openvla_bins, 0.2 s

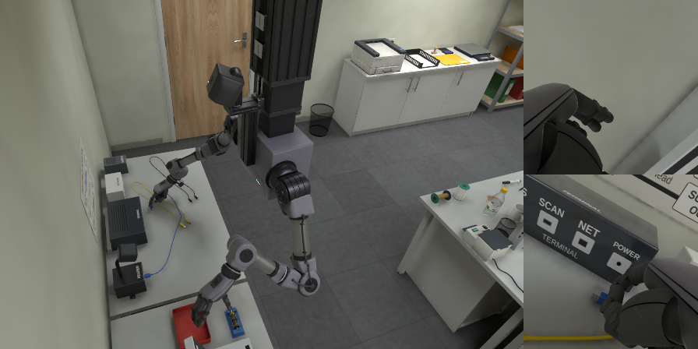R -575 162 2097, -15 88 45, -90 7 -44, 0, tips 33 78 94, 26 110 121, 5 40 64, -11 38 59, -27 36 55. L -157 442 1176, 1 96 27, 88 -13 45, 96, tips 15 12 123, 26 -105 124, 5 -106 125, -16 -106 122, -40 -102 103. Base. Camera 1535, 6 -76 -65

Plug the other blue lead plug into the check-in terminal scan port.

119 114 116 124 122 138 0 128 128 128 128 128 128 128 128 128 128 128 128 128 128 128 128 128 128 128 128 128 255 128 128 128 128 128 128 128 128 128 128 128 128 128 128 128 128 128 128
